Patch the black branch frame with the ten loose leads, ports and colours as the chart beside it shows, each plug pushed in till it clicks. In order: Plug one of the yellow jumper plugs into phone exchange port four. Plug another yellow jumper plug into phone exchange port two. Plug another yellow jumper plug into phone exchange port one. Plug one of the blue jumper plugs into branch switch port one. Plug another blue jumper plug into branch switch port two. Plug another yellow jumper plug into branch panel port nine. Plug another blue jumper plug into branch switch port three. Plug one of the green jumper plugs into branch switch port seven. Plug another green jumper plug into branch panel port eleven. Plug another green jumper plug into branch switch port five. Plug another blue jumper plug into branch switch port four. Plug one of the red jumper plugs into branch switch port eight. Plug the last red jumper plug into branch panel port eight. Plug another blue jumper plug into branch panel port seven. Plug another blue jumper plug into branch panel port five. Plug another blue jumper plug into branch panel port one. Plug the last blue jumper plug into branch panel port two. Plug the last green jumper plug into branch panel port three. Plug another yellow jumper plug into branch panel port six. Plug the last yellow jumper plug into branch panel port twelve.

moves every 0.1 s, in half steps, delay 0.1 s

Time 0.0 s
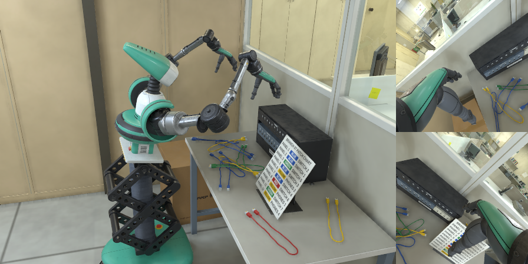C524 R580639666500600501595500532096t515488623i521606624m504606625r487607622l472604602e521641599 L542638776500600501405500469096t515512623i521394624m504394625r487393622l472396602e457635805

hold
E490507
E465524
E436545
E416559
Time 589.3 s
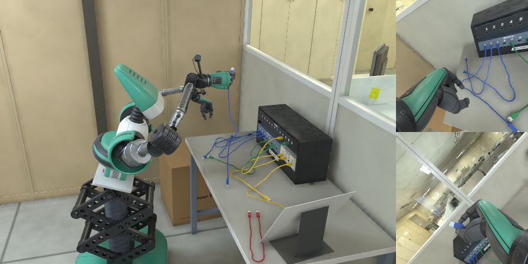C524 R540611671546506588589497454003t515533624i516557626m506545563r490543556l478542551e474649569 L516705759515598485429500430014t515473624i515432626m506457574r490460566l479461559e424687794

R503432514504512496500e510474547
R499442512504510496500t502511497e515482543
R499454510504508498500t502513496i502486495e509486535
R500462506504508498500t502511497i502489496
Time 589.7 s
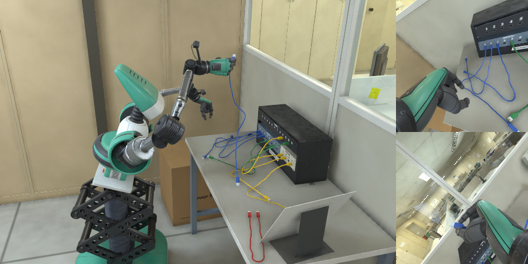C524 R541597674553502585585497447002t515534624i516558626m506545563r490543556l478542551e476644578 L516705759515598485429500430014t515473624i515432626m506457574r490460566l479461559e424687794

R500474504
R500480504502504498500
hold
hold
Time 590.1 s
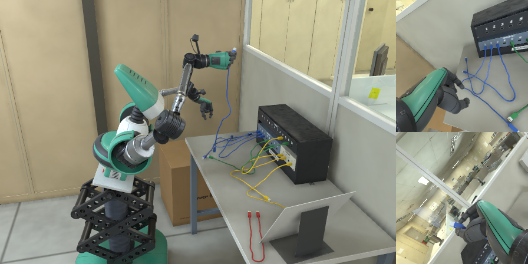C524 R541591675557500582582498443003t516533624i516557625m506545563r490543556l478542551e476641583 L516705759515598485429500430014t515473624i515432626m506457574r490460566l479461559e424687794

R500498500
hold
hold
hold
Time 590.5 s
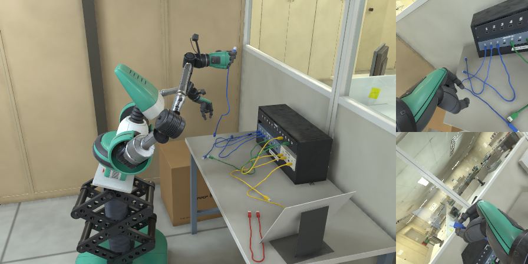C524 R542591675557500582582498443003t516533624i516557625m506545563r490543556l478542551e476641583 L516705759515598485429500430014t515473624i515432626m506457574r490460566l479461559e424687794

B501500503
B502500513
B504499526
B507499539
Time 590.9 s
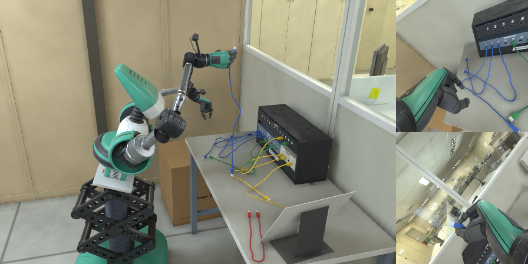C524 R542591677556500583583498444003t516533624i516557625m506545563r490543556l478542551e478641585 L515705761515598485430500429014t515473624i515432626m506457574r490460566l479461559e422687794

R500500502 B509499550
B511498560
B512498568
B513498575
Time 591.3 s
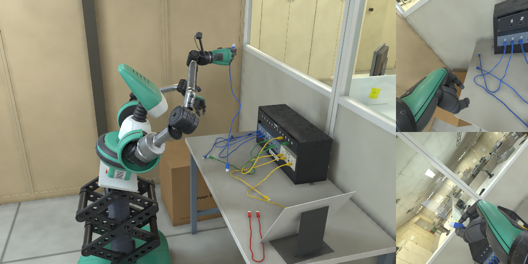C524 R542591696544500590590498456003t516533624i516557625m506545563r490543556l478542551e492641596 L504705775517598487440500420014t515473624i515432626m506457574r490460566l479461559e408687796

B514498579
B514498581
B514499580
B514499577
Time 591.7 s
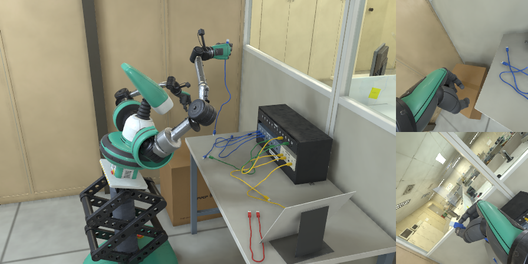C524 R537591727523500597597498477003t516533624i516557625m506545563r490543556l478542551e510641617 L483705795519598491459500409014t515473624i515432626m506457574r490460566l479461559e384687794

B513498573
B512498566
B510498557
B508499547
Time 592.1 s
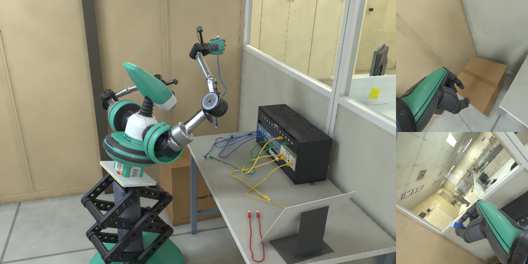C524 R526591754502500600600498498003t516533624i516557625m506545563r490543556l478542551e523641641 L459705810521598495479500402014t515473624i515432626m506457574r490460566l479461559e362687787

B506499536
B504499523
hold
hold
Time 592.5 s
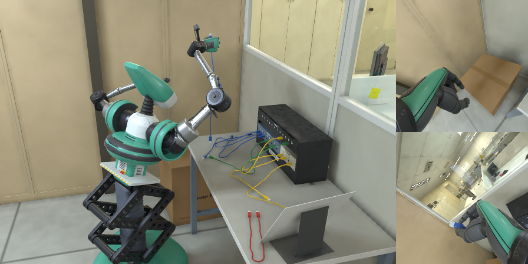C524 R518591767491500600600497509003t516533624i516557625m506545563r490543556l478542551e527641654 L445705815521598497490500400014t515473624i515432626m506457574r490460566l479461559e352687782

hold
hold
hold
hold
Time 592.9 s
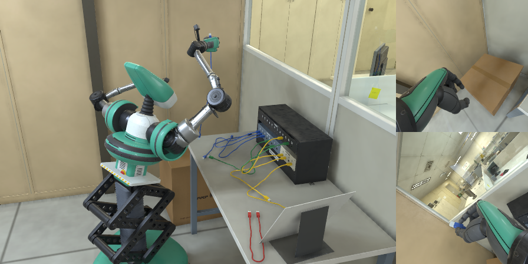C524 R518591767491500600600498509003t516533624i516557625m506545563r490543556l478542551e527641655 L445705815521598498490500400014t515473624i515432626m506457574r490460566l479461559e352687782

hold
hold
hold
hold
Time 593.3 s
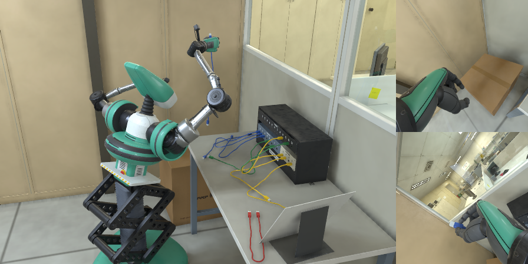C524 R518591767491500600600498509003t516533624i516557625m506545563r490543556l478542551e527641654 L445705815521598498490500400014t515473624i515432626m506457574r490460566l479461559e352687782

hold
hold
hold
hold
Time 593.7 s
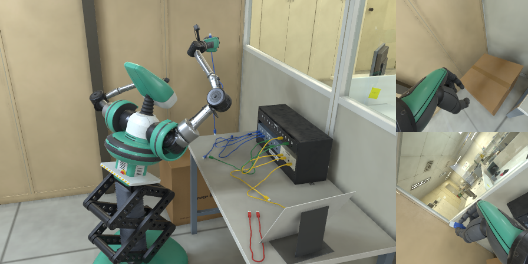C524 R518591767491500600600498509003t516533624i516557625m506545563r490543556l478542551e527641654 L445705815521598498490500400014t515473624i515432626m506457574r490460566l479461559e352687782

hold
hold
hold
hold
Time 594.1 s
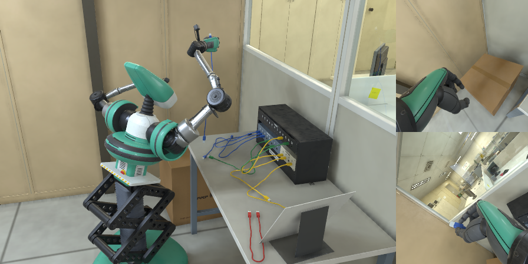C524 R518591767491500600600498509003t516533624i516557625m506545563r490543556l478542551e527641654 L445705815521598498490500400014t515473624i515432626m506457574r490460566l479461559e352687782

hold
hold
hold
hold
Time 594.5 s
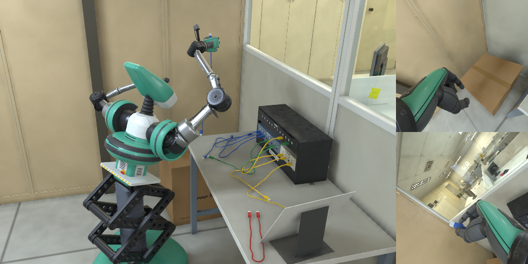C524 R518591767491500600600498509003t516533624i516557625m506545563r490543556l478542551e527641654 L445705815521598498490500400014t515473624i515432626m506457574r490460566l479461559e352687782

hold
hold
hold
hold
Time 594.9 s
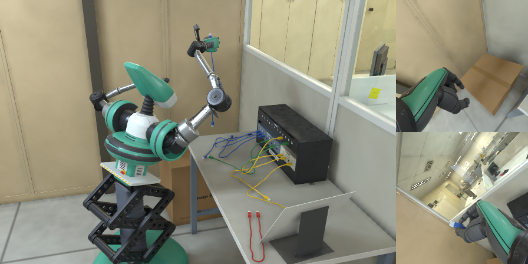C524 R518591767491500600600498509003t516533624i516557625m506545563r490543556l478542551e527641654 L445705815521598498490500400014t515473624i515432626m506457574r490460566l479461559e352687782

hold
hold
hold
hold
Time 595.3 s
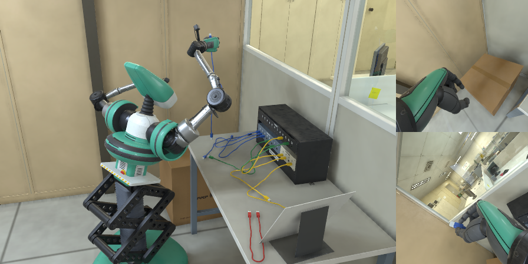C524 R518591767491500600600498509003t516533624i516557625m506545563r490543556l478542551e527641654 L445705815521598498490500400014t515473624i515432626m506457574r490460566l479461559e352687782

hold
hold
hold
hold
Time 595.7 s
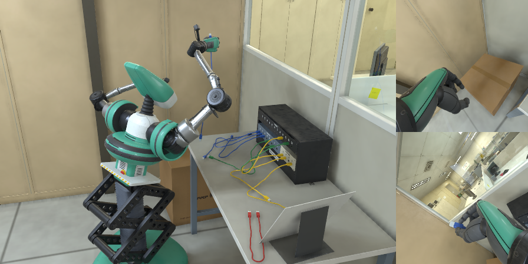C524 R518591767491500600600498509003t516533624i516557625m506545563r490543556l478542551e527641654 L445705815521598498490500400014t515473624i515432626m506457574r490460566l479461559e352687782

hold
R497500503500502500500
R494502509
R493502516500506500500
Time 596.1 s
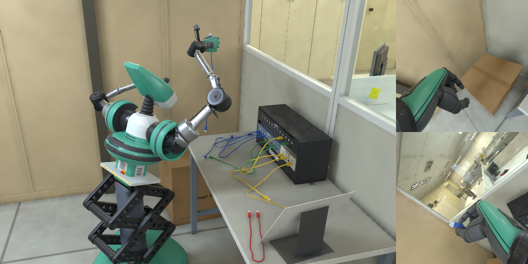C524 R518591767492500600600498508003t516533624i516557625m506545563r490543556l478542551e527641655 L445705815521598498490500400014t515473624i515432626m506457574r490460566l479461559e352687782

R492504520500508500500
R486504528500510500500
R485506533500510500500
R482506535501512499500
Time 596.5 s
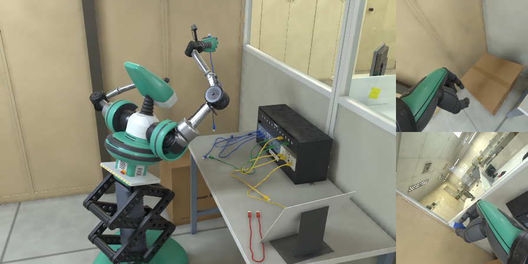C524 R517592771497500600600498503003t516533624i516557625m506545563r490543556l478542551e524639659 L445705815521598498490500400014t515473624i515432626m506457574r490460566l479461559e352687782

R483508534501512499500
R483508537500512500500
R485506535500512500500
R483506537500512500500
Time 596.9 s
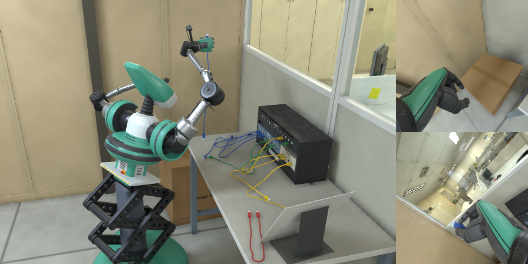C524 R514594779505500600600497495003t516533624i516557625m506545563r490543556l478542551e519637667 L445705815521598498490500400014t515473624i515432626m506457574r490460566l479461559e352687782

R485506535501514501500
R482506535501512501500
R482508535500512500500
R485506535501512499500
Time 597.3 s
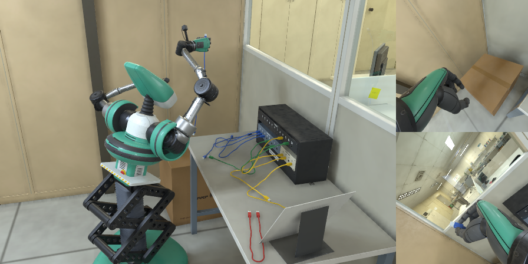C524 R511595787514500599599498486003t516533624i516557625m506545563r490543556l478542551e512635675 L445705815521598498490500400014t515473624i515432626m506457574r490460566l479461559e352687782

R485506533501512499500
R486504528500510500500
R487504524500508500500
R492502517500506500500
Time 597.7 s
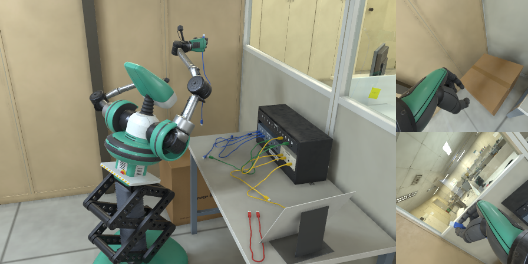C524 R508597794521500598598498479003t516533624i516557625m506545563r490543556l478542551e504635683 L445705815521598498490500400014t515473624i515432626m506457574r490460566l479461559e352687782

R494502511500506500500
R497500506
hold
hold
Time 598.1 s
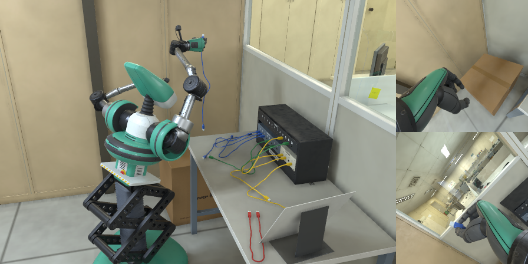C524 R507597797525500597597498475003t516533624i516557625m506545563r490543556l478542551e499636687 L445705815521598498490500400014t515473624i515432626m506457574r490460566l479461559e352687782

hold
hold
hold
hold
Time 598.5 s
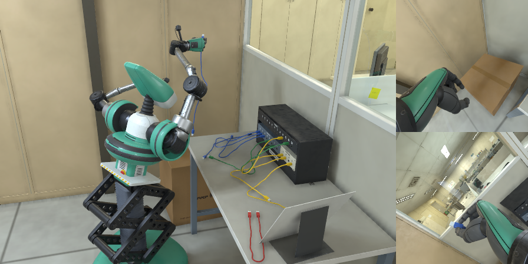C524 R507597797525500597597498475003t516533624i516557625m506545563r490543556l478542551e499636687 L445705815521598498490500400014t515473624i515432626m506457574r490460566l479461559e352687782

hold
hold
hold
hold
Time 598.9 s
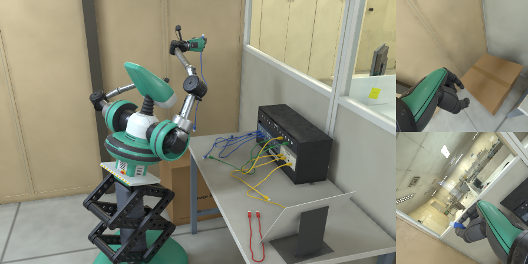C524 R507597797525500597597498475003t516533624i516557625m506545563r490543556l478542551e499636687 L445705815521598498490500400014t515473624i515432626m506457574r490460566l479461559e352687782

hold
hold
hold
hold
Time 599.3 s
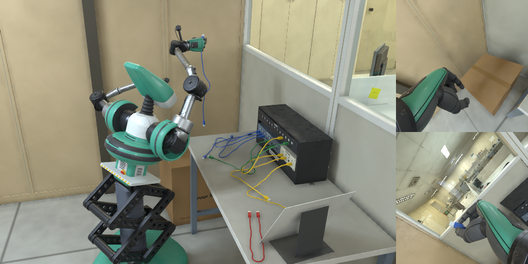C524 R507597797525500597597498475003t516533624i516557625m506545563r490543556l478542551e499636687 L445705815521598498490500400014t515473624i515432626m506457574r490460566l479461559e352687782

hold
Rt501512496i501490497
hold
hold
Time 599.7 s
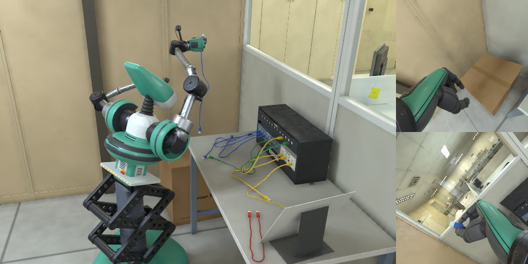C524 R507597797525500597597498475003t516533624i516558626m506545563r490543556l478542551e499636687 L445705815521598498490500400014t515473624i515432626m506457574r490460566l479461559e352687782

hold
hold
hold
hold
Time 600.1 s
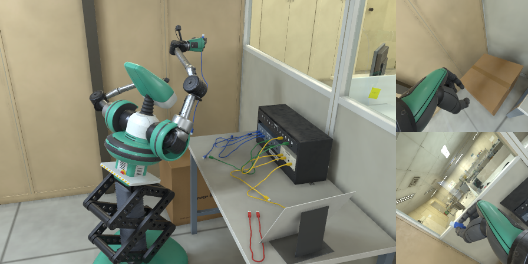C524 R507597797525500597597498475002t516535624i516559626m506545563r490543556l478542551e499636687 L445705815521598498490500400014t515473624i515432626m506457574r490460566l479461559e352687782

hold
hold
hold
hold
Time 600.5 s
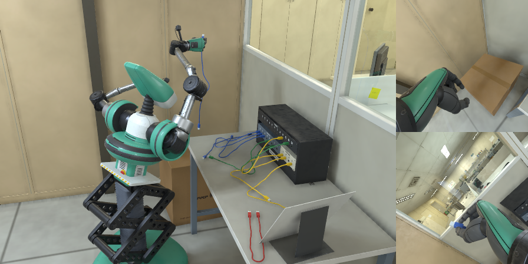C524 R507597797525500597597498475002t516535624i516559626m506545563r490543556l478542551e499636687 L445705815521598498490500400014t515473624i515432626m506457574r490460566l479461559e352687782

hold
hold
hold
hold
